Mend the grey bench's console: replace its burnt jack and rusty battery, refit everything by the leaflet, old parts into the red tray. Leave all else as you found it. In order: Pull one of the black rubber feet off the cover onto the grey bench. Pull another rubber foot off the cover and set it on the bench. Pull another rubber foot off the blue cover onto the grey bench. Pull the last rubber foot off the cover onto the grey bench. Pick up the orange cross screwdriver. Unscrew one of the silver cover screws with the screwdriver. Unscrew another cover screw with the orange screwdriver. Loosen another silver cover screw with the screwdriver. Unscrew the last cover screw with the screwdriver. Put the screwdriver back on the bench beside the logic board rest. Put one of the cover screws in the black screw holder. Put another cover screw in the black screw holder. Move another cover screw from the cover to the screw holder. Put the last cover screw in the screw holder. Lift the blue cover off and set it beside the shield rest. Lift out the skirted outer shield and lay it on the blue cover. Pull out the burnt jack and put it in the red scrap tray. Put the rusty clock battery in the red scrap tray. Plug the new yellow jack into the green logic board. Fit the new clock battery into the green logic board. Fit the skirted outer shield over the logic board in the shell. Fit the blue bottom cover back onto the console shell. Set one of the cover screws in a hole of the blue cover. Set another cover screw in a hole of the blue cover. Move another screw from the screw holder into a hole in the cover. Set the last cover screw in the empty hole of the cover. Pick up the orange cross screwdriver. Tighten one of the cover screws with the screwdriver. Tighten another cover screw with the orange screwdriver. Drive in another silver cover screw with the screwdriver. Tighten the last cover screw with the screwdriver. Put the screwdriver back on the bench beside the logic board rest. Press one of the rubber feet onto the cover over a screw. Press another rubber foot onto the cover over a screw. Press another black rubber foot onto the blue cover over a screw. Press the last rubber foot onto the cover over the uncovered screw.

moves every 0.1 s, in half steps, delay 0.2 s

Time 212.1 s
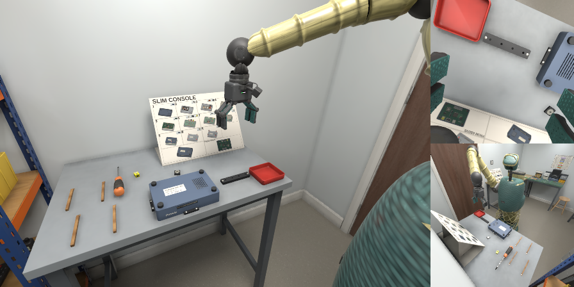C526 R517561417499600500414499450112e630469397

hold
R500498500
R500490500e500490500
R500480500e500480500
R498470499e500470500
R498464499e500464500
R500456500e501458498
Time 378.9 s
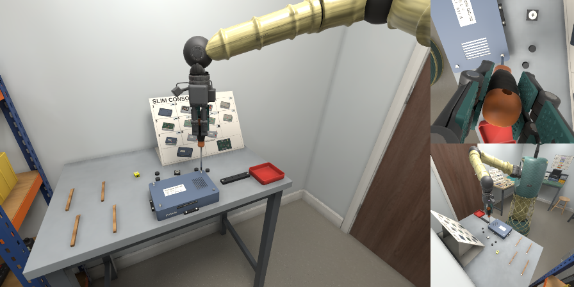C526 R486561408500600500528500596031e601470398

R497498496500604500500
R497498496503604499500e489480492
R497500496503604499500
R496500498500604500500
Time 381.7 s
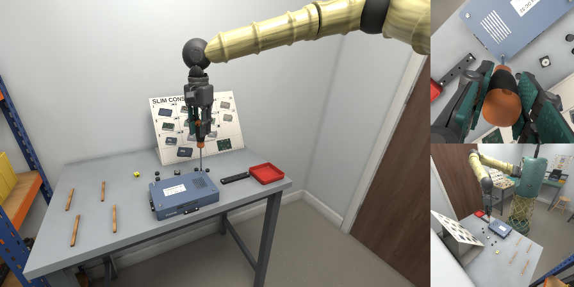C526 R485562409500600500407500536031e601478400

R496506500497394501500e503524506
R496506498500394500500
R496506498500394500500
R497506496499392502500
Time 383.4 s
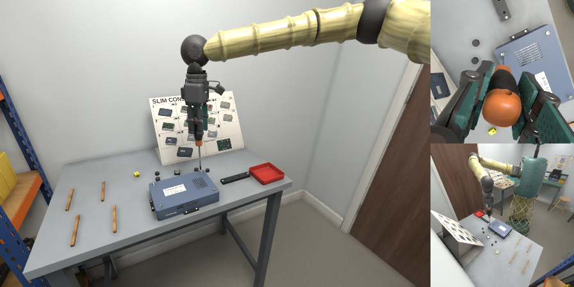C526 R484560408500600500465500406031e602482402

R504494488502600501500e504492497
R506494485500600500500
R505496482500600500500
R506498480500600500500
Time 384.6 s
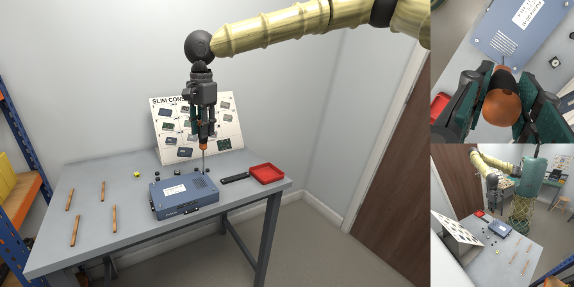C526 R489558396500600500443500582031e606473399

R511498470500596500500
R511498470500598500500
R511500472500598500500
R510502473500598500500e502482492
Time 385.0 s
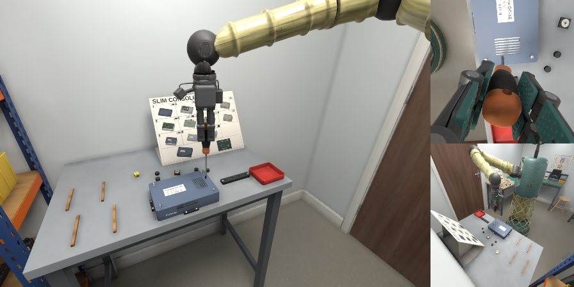C526 R492558390500600500512500599031e607468397

R510500473500600500500e502482492
R510502476500602500500e500480491
R508500477500600500500e498476490
R507502479501600498500e497476489
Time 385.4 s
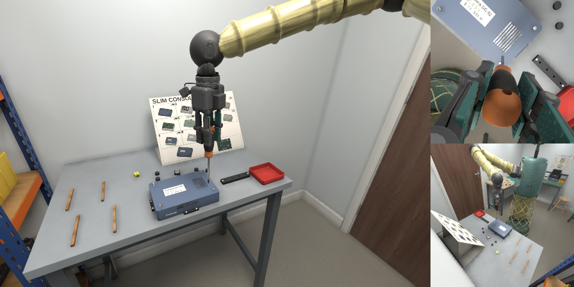C526 R494559384500600500576500565031e607464395

R507502483501600498500
R505504487500600500500
R503502490502602501500
R502502492502596501500
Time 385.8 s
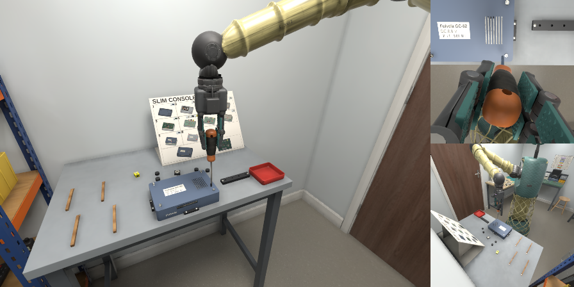C526 R495560381500600499600500497031e606459393

R500500496500562500500
R501500498
hold
hold
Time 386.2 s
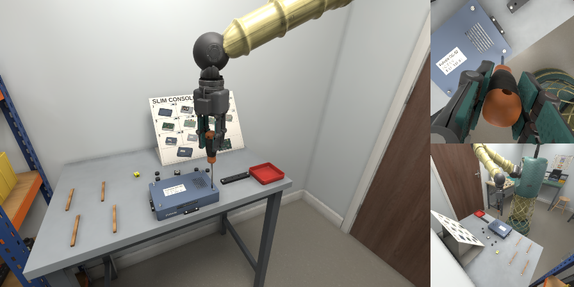C526 R496560380500600500588500452031e605454391

R503502506500500500500
R509504514
R508506511
R503506504500504500500
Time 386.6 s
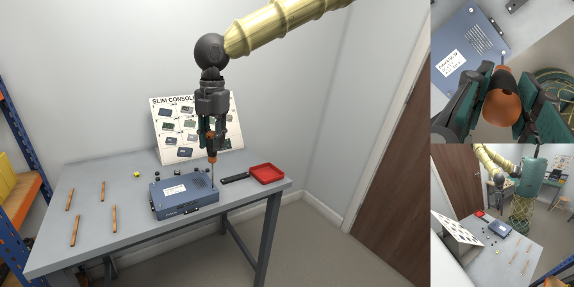C526 R497561382500600499588500452031e606455391

R498512499500526500500e495502502
R498516499500536500500
R501512498500490500500
R503508499500432500500
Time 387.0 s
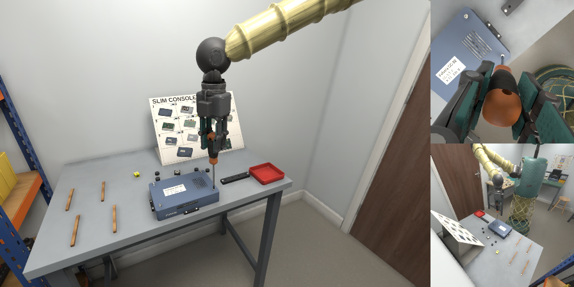C526 R497563382500600499579500439031e606455391

R503508499500402500500
R504508500500396500500
R504508500500394500500
R502508501500394500500e509534514
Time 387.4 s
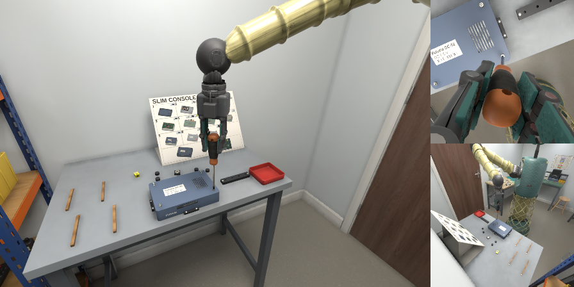C526 R497563382500600499600500495031e608460393

R502508501499394497500e509530514
R503508504498394499500
R503506504500394500500
R502506501500394500500
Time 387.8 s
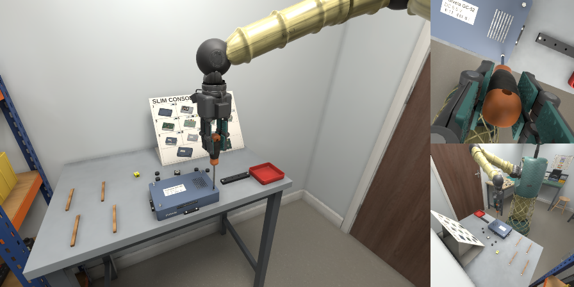C526 R498563382500600499575500566031e610466396

R501506503501394498500
R501506503500394500500
R500506504500394500500
R499506502500394500500e504524509
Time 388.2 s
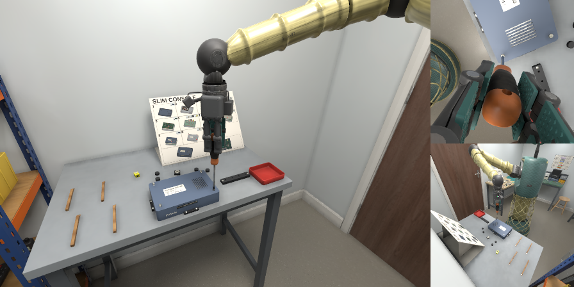C526 R498563383501600500507500600031e611469397

R498506504500396500500
R498506504500396500500
R497506501500394500500
R497506501500394500500
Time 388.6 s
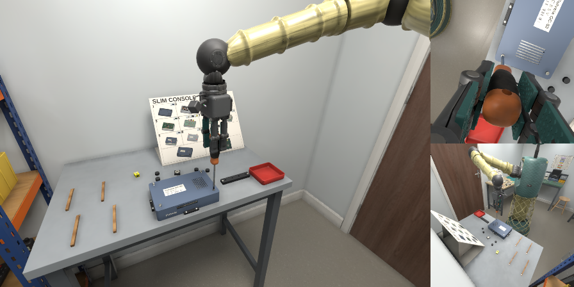C526 R498563384501600500435500576031e612473398

R497506501500394500500
R497506501500394500500
R496506500500394500500e503522506
R496506498500394500500
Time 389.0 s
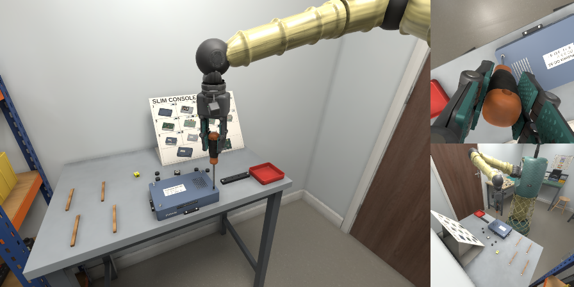C526 R497563384500600501400500509031e612475399

R496506498500396500500
R498506499500396500500
R498506499500394500500
R499506497500394500500
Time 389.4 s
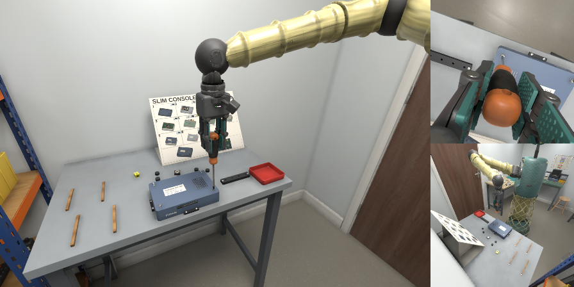C526 R497563383500600501417500445031e612478400

R499506497500394500500
R499506497500414500500
R498506499500454500500
hold
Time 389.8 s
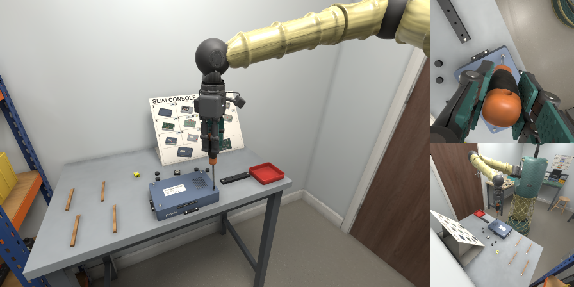C526 R497563383499600501483500401031e612480400

hold
R500498500500520500500e504506502
R499490502500546500500
R499488502500572500500
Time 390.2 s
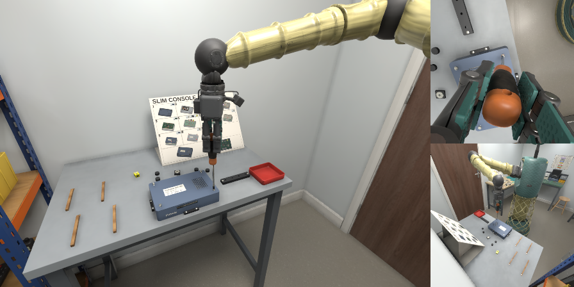C526 R496563383500600500484500401031e612481401

R500492500502592501500
R502496501502602501500
R501498503502604501500
R503500504500604500500
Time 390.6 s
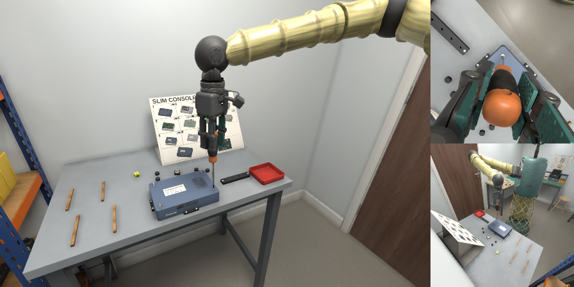C526 R497562383500600501428500430031e613478400

R502498501500604500500
R503498499500604500500e499492497
R504498497502604501500
R504498497502604501500
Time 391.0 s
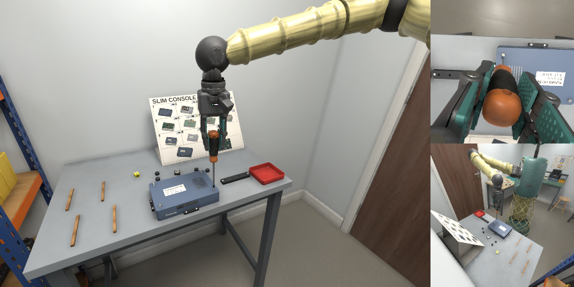C526 R497562384500600501400500501031e612475399

R504498497500606500500
R502500496500606500500
R502498496502604501500
R502498496502604501500e500488496
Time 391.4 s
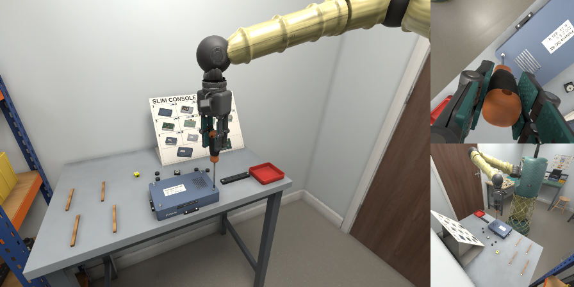C526 R498562384501600500430500571031e612472398

R502498496500604500500
R500500496500606500500
R500498496500604500500
R500498496500604500500
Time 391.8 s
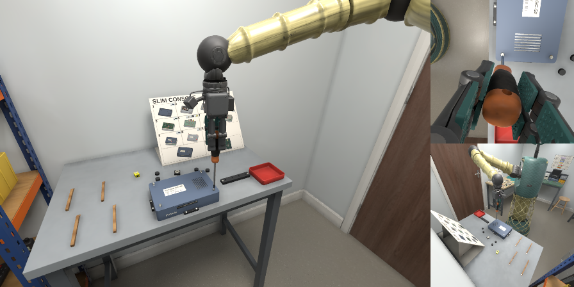C526 R498562383501600500501500600031e611469397

R498498495502604501500
R498500495502604501500e492482494
R497498496500606500500
R496498498500604500500
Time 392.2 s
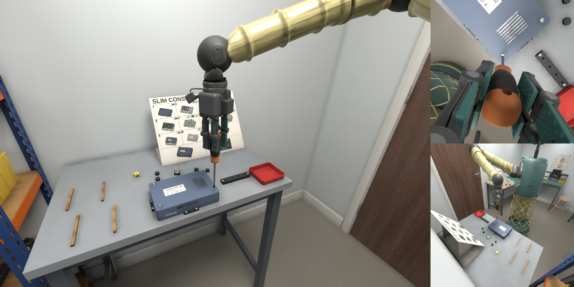C526 R498562382500600500570500571031e610464395

R496500498500604500500
R497502496501604498500
R496506498502604501500e485478490
R496512498502602501500
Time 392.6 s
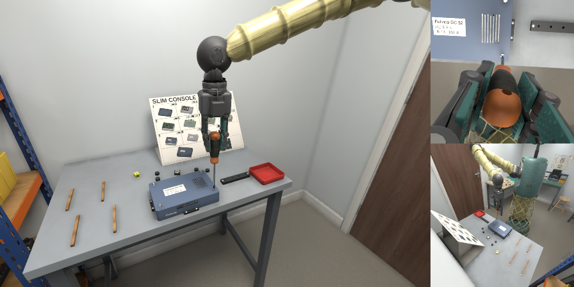C526 R497562382500600499600500501031e608459393

R498512499500542500500
R501506498500460500500
R503506499500410500500
R504506500498396499500
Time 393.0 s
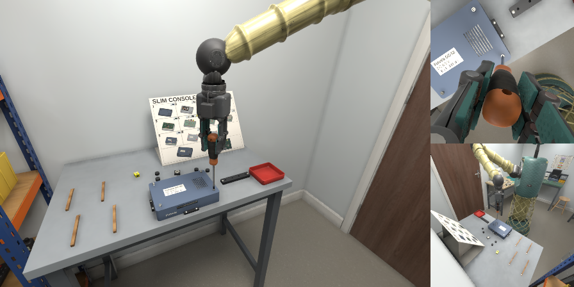C526 R497563382500600500596500473031e606457392

R504506502498392499500e515536515
R504506502498392499500
R504506502498394499500
R504506502500394500500
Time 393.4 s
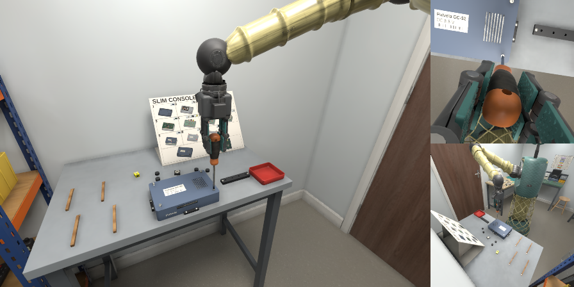C526 R498563382500600500588500548031e609463395

R504506502500392500500
R501506503501392498500
R500506504499394497500
R500506504499394497500e503528511
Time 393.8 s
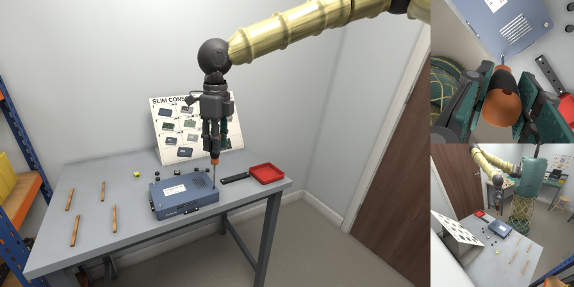C526 R498563383500600500529500596031e611467396

R500506504500392500500
R500506504500392500500
R498506504500394500500
R497508501500394500500
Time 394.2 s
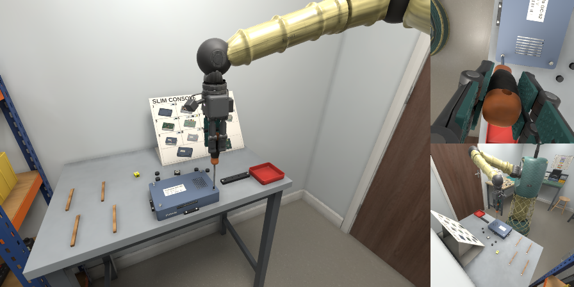C526 R498563383500600500453500588031e612472398

R497506501500394500500
R497506501500394500500
R496508503500392500500
R497508501500392500500
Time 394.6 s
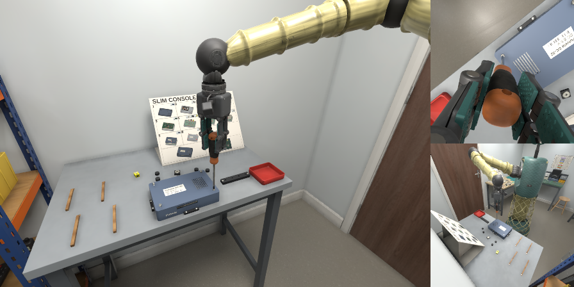C526 R497563384500600501405500531031e612474399

R496508500500394500500e503522506
R496508500500394500500
R498508499500394500500
R499508497499392502500
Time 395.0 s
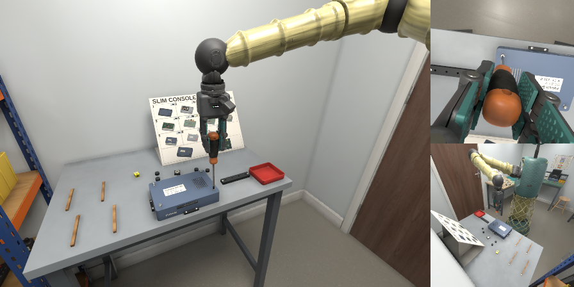C526 R497563384501600501411501455031e611477400

R499508497499392502500
R497508496500392500500
R496508498500410500500
R498508499500450500500
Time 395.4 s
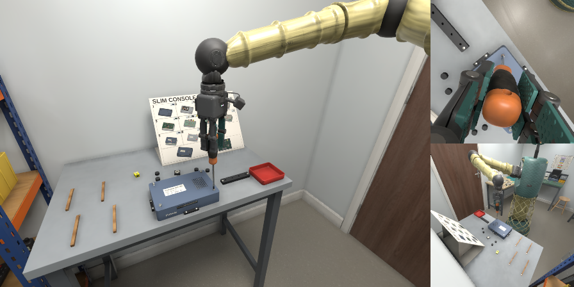C526 R496563383500600501468501405031e612479400

R500508500499482502500
hold
hold
R499498502500520500500
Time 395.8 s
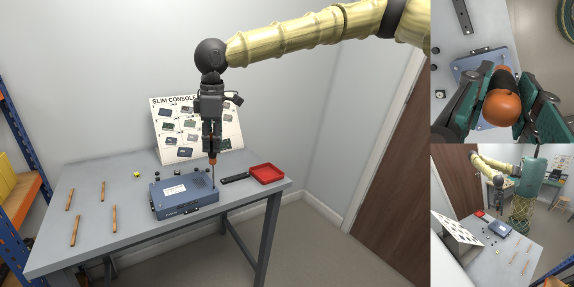C526 R496563383500600500490500401031e612480400

R499490502500546500500e504500500
R499488502501572503500
R502492501502592501500
R504496502500602500500
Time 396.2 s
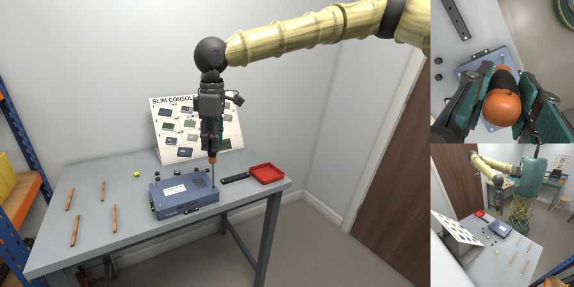C526 R496562383499600500459500409031e613479400

R501500503500604500500
R501500503500604500500
R502498501502604501500
R504498500502606501500e504492497
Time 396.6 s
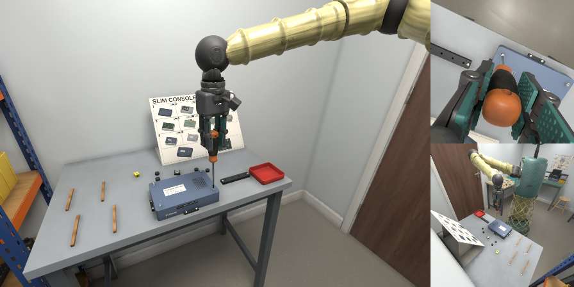C526 R497562384500600500407500463031e612476399

R504498497500606500500
R504500497500604500500
R503500499500604500500
R502498496500606500500
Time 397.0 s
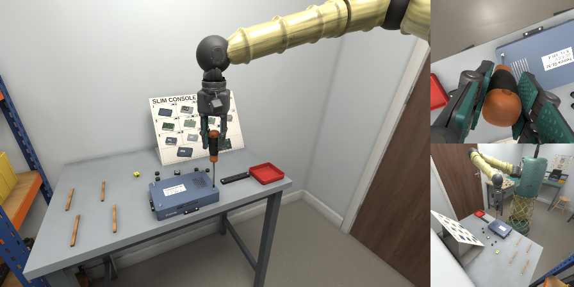C526 R498562384500600501408500539031e612474398

R502498496500604500500
R503498495502604501500
R502498496502604501500e498486495
R500498496500604500500
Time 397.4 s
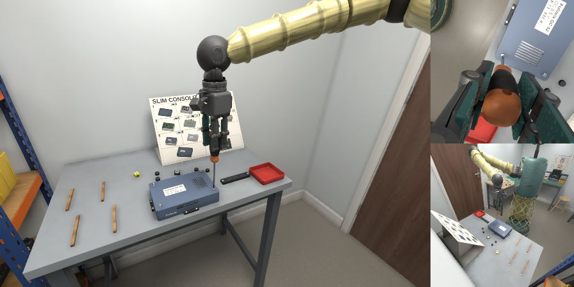C526 R498562384500600500462500593031e612470397

R500500496500604500500
R500498496500606500500
R499498493500604500500
R498498495500604500500e492482494
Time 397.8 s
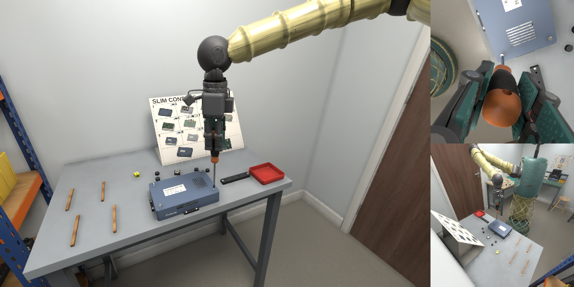C526 R498562383500600500538500592031e611466396

R497498496503604499500
R496500498502606501500
R497500496500606500500
R497500496500604500500
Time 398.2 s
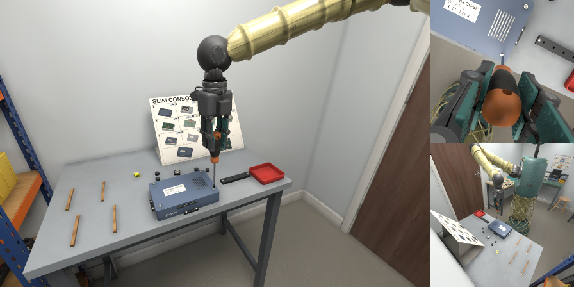C526 R498562382500600500592500539031e609461394

R496506498500604500500e483476489
R496512500502602501500
R498510499500542500500
R501506498501458498500
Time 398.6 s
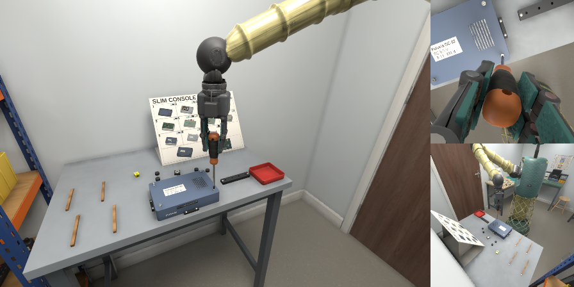C526 R497563382499600500593501463031e606455391

R503506499498408499500
R504506502498396499500e516540517
R506506501498394499500
R506506501498394499500
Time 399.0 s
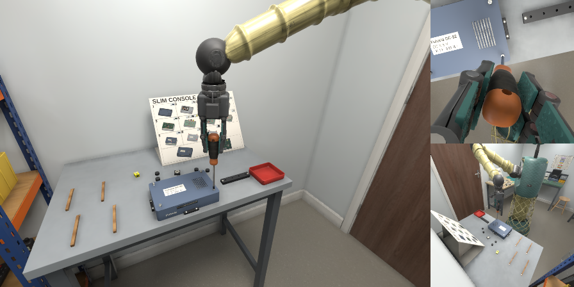C526 R497563382500600500599500511031e607459393

R504506502498394499500
R503506504499392497500
R503506504499392497500
R503506504500394500500
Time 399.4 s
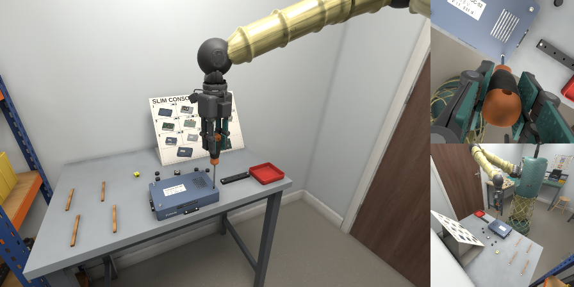C526 R498563382500600500570500571031e610464395

R503506504500394500500
R501506503501392498500
R498506504501392498500e502526510
R498506504501394498500
